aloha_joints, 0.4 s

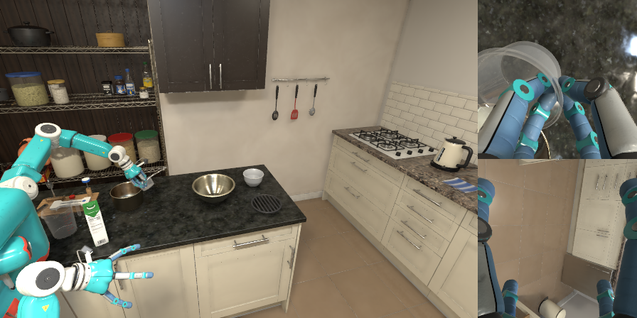R joints 47 30 -21 133 39 -101 91, 461 -119 293, 69 38 -61, 70 -55 45, 126, tips 0 -73 123, 72 0 123, 0 72 123, -72 0 123. L joints 23 111 -44 105 -73 37 -36, 415 565 168, 47 -6 -88, 65 -65 39, 2, tips 0 7 123, 7 0 123, 0 -8 123, -7 0 123. Torso joints 550. Base. Camera 624 -642 886, 22 87 -44, 97 -24 1
[0.400, 1.938, -0.774, 1.838, -1.280, 0.645, -0.621, 0.02, 0.000, 0.007, 0.123, 0.007, 0.000, 0.123, 0.000, -0.008, 0.123, -0.007, 0.000, 0.123, 0.823, 0.522, -0.372, 2.325, 0.680, -1.769, 1.583, 1.00, 0.000, -0.073, 0.123, 0.072, 0.000, 0.123, 0.000, 0.072, 0.123, -0.072, 0.000, 0.123, 0.550, 0.000, 0.000, 0.000]

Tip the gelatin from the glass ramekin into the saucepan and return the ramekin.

[0.543, 1.630, -0.734, 1.829, -1.598, 0.948, -0.766, 0.00, -0.003, -0.022, 0.099, -0.024, 0.004, 0.098, -0.005, 0.026, 0.093, 0.031, 0.003, 0.081, 0.823, 0.522, -0.372, 2.325, 0.680, -1.769, 1.583, 1.00, 0.000, -0.073, 0.123, 0.072, 0.000, 0.123, 0.000, 0.072, 0.123, -0.072, 0.000, 0.123, 0.550, 0.000, 0.000, 0.001]
